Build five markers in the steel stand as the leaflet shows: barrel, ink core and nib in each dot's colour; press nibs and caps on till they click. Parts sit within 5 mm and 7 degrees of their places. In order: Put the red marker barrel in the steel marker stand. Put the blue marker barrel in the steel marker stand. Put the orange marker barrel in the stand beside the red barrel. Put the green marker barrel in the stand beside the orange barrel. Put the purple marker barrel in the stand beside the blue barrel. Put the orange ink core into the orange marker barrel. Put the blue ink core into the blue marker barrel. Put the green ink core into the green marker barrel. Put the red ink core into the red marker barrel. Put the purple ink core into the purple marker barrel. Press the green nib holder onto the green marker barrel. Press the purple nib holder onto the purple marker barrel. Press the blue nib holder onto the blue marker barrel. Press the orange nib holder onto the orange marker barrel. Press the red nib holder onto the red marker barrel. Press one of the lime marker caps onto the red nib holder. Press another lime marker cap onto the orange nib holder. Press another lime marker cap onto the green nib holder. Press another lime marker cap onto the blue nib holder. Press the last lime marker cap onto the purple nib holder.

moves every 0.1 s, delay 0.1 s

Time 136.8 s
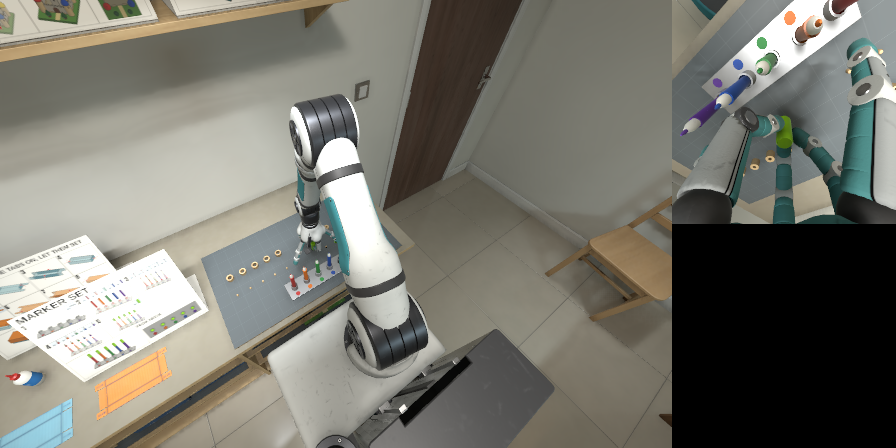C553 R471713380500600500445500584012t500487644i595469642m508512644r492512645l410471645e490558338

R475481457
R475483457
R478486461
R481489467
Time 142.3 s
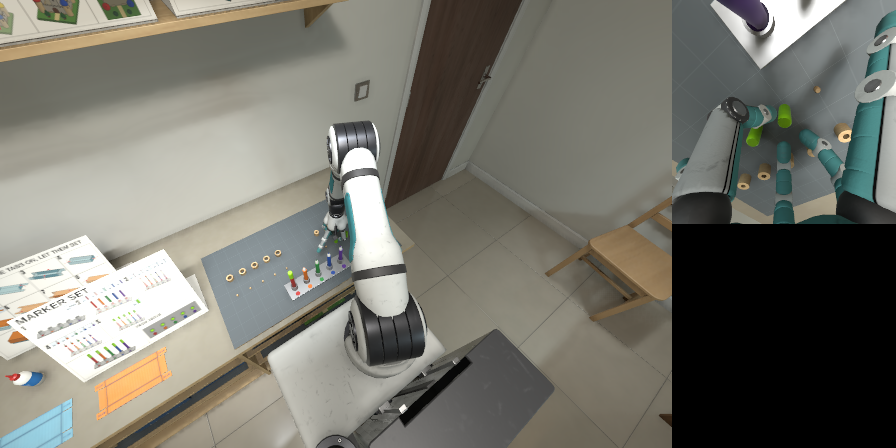C553 R497734410500600499445500584038t500473646i613463629m516522647r484521647l387463629e506583360

hold
hold
hold
R499499499
hold
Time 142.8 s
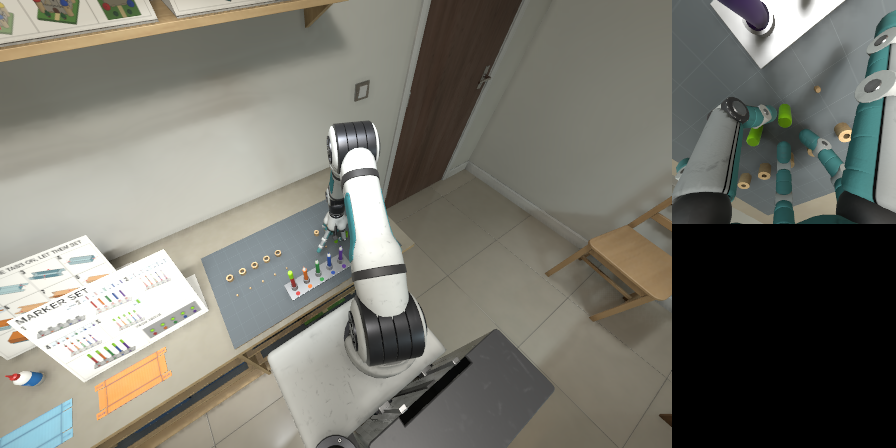C553 R497734410500600500445500584038t500473646i613463629m516522647r484521647l387463629e505582360

hold
hold
R500507499t500503500m498497500r502497500
R499516499t500506500m496494500r504494500
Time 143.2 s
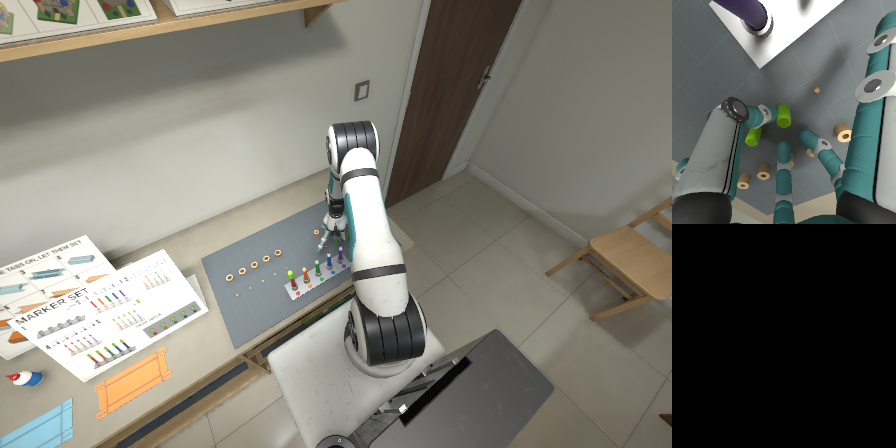C553 R497735410500600500445500584036t500474646i613463629m515521647r485521647l387463629e505583361

R499518499t500509500m494492500r506492500
R500514499t500511500m493491500r507491500
R501507499t500505500m496495499r504495499
Rt500505500m497495499r503496499
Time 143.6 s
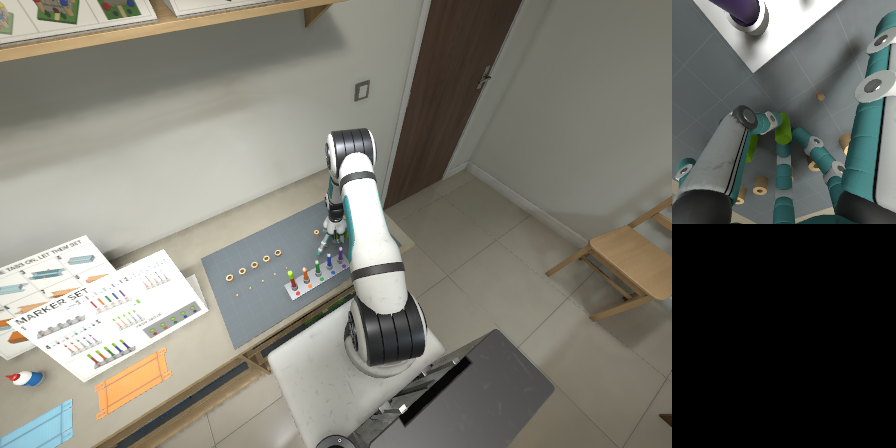C553 R496741409500600499445501584015t500484647i613463629m509513647r491513647l387463629e505589363

Rt500504498m498497498r503497498
Rt500511494i497501502m494492495r506492495l503501503
Rt500517489i494502505m490487491r509487491l506502505
Ri494502505m491488491r509487491l508502507
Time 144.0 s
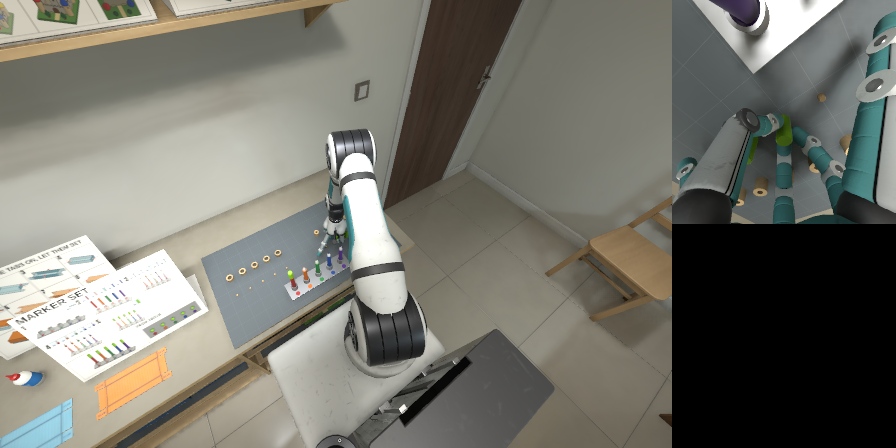C553 R496741410500600500445500584012t500486646i609464632m508511647r492512647l390464632e505589363

Rt500515490i494502505l506502505
Ri494502505l506502505
R500497499t500516490i494502504m491487491r509487490l506502504
R500487499i494502504r510486490l505502504
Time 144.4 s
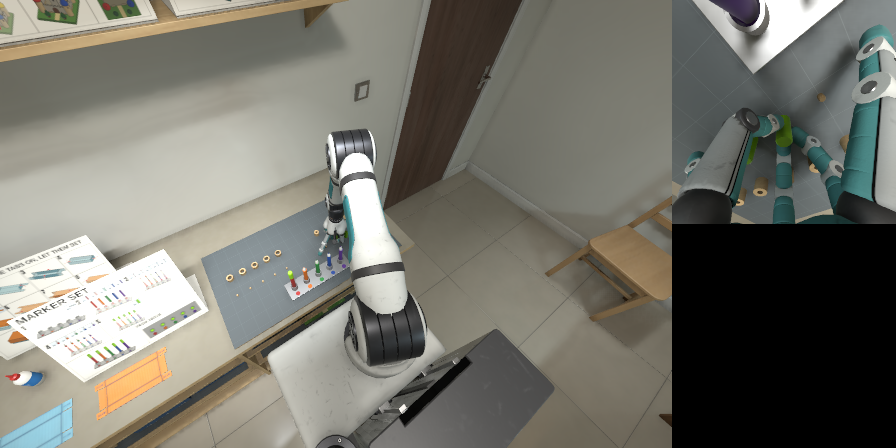C553 R496741410500600500445500584012t500486646i602466638m508511646r492511646l398467638e505588363

R499474497t500517489i494502504
R494463490i494502504l504501502
R489459480i493502504l501500500
R483461471i495502503l501500500
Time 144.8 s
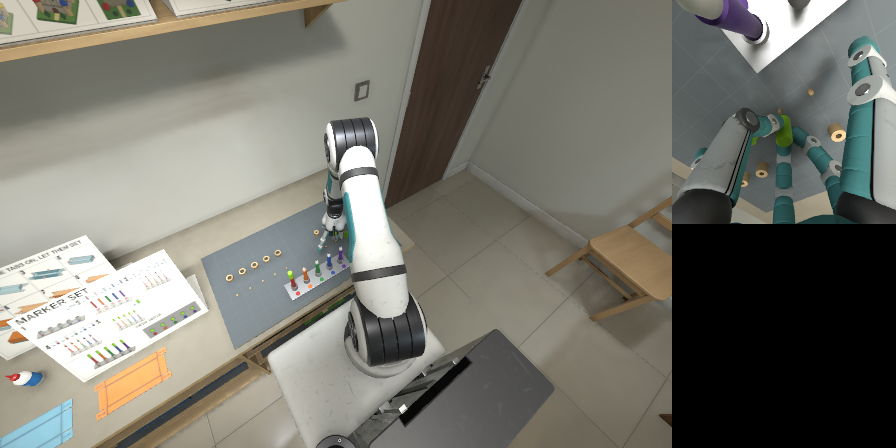C553 R494730407500600500445500584011t500486646i596469642m508511646r492511646l402468641e504580359

R479466465l504501502
R477471461i497501501l505502503
R476474460
R475477459l504501502
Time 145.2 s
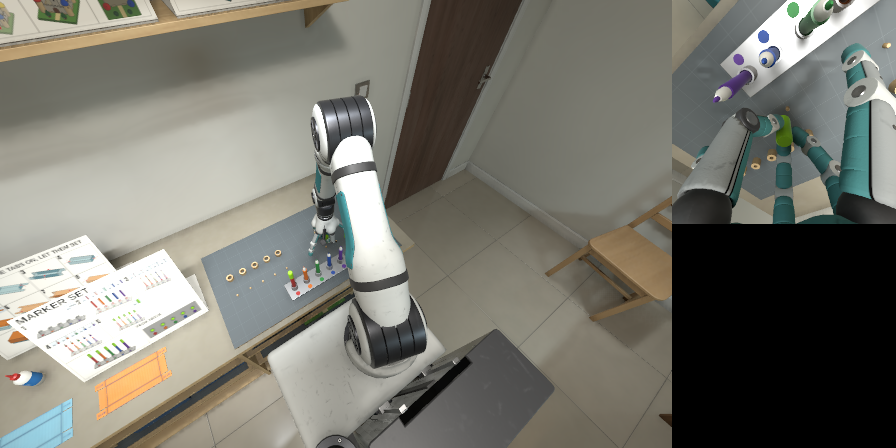C553 R484714390500600500445500584011t500486646i590471645m508511646r492511646l406470643e498561345

R475479457i499501501
R475481457
R475483458l502501501
R478486461
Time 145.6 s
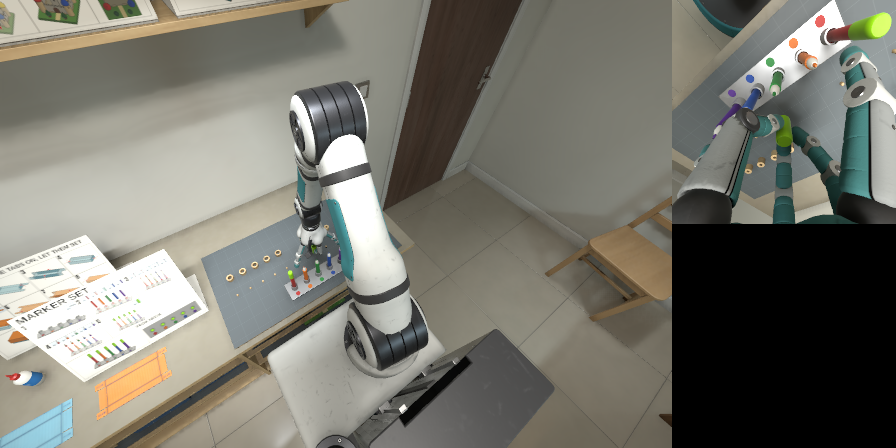C553 R473706372500600500445500584011t500486646i590471645m508511646r492511646l409470644e493551333

R481490467
R486494476
R491498484
R497499492
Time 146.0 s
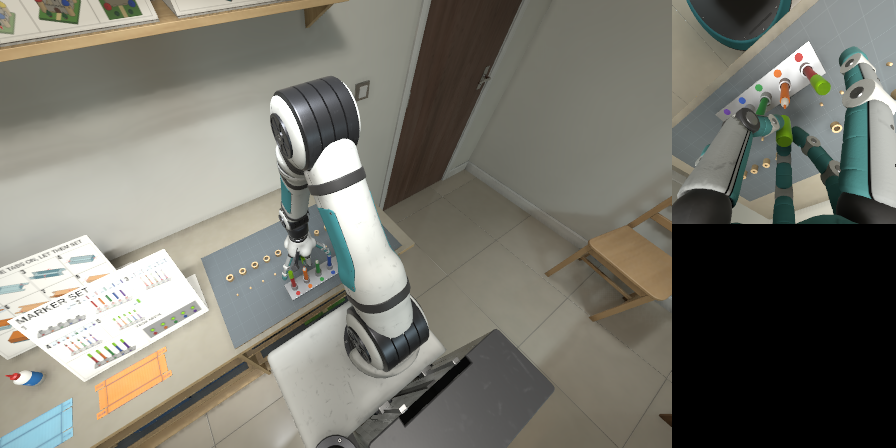C553 R466703361500600500445500584011t500486646i589471646m508511646r492511646l410471645e489548326

hold
hold
hold
hold
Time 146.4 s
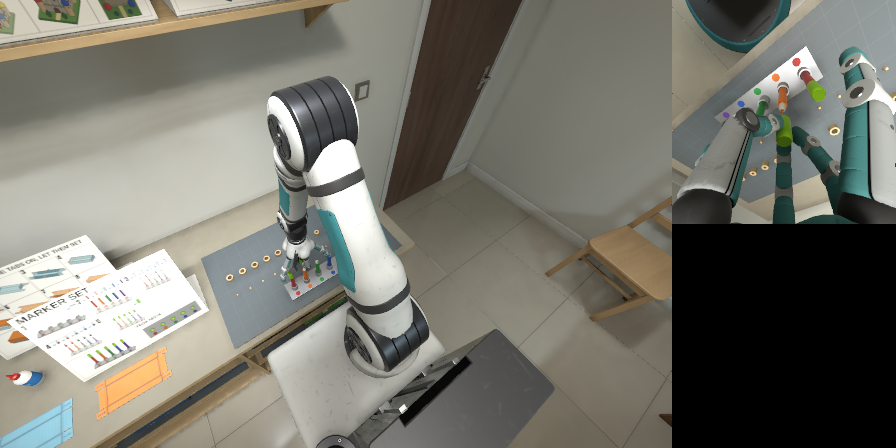C553 R466703360500600500445500584011t500486646i589471646m508511646r492511646l410471645e489548326

hold
hold
R502500500
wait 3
R502505499
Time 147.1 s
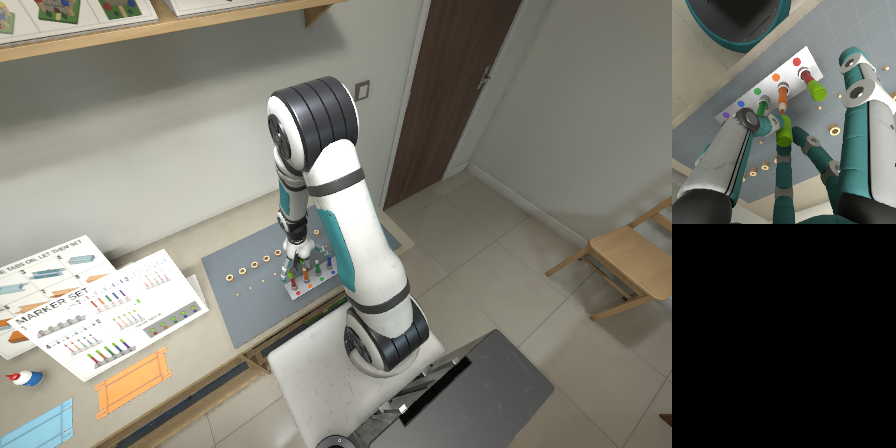C553 R466704360500600500445500584011t500486646i589471646m508511646r492511646l410471645e489548326

R502512499
R502516499
R502516499
R502516499
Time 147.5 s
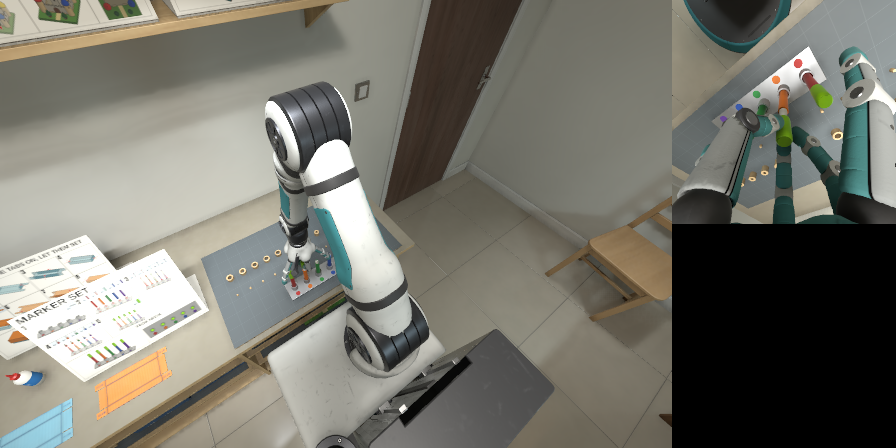C553 R466710360500600500445500584011t500486646i589471646m508511646r492511646l410471645e487552330

R502515500
R501513500
R501510499
R502506498
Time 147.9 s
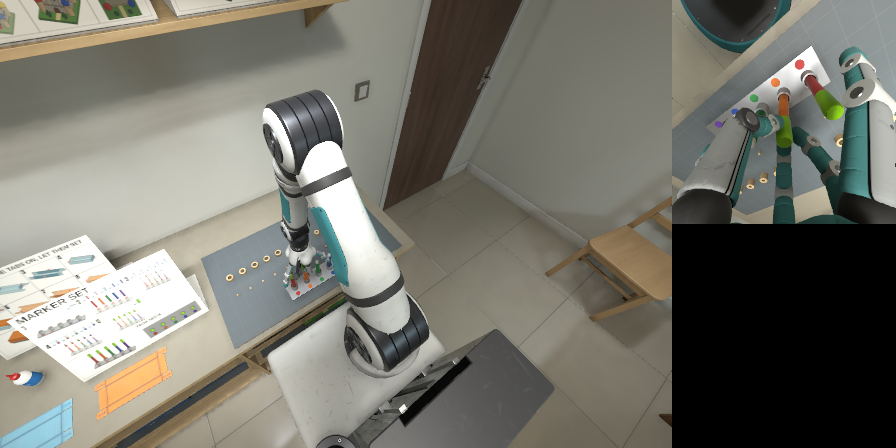C553 R466715360500600500445500584011t500487645i589471646m508511646r492511646l410471645e484556333

hold
hold
R502502499t500513492m493490493r507490493l501500500
R502499499t500504498m497497498r502496498
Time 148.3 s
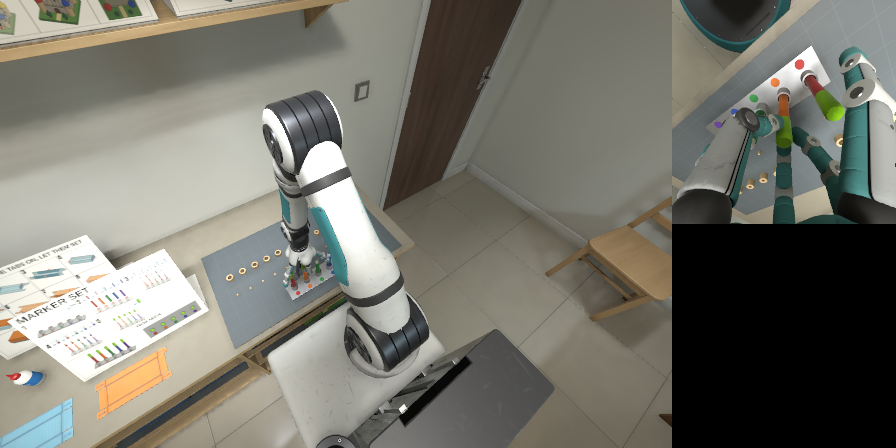C553 R466715360500600500445500584011t500486645i589471646m508511646r492511646l410471645e484556333

Rt500500499m500501500r500501500l499500500
Rt500500499l499500500
Rt500500499m501501500r500501500
Rt500499500
R501499499t500497500m502502499r498502499
